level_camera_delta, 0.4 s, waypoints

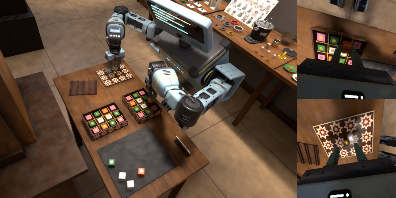R -119 893 1064, 0 100 0, 84 1 55, 45. L 116 871 809, 0 100 1, 55 1 -84, 29. Base. Camera 968, 8 74 67, 99 -11 0

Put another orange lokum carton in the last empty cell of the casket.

R500500500 L499530500501500501497
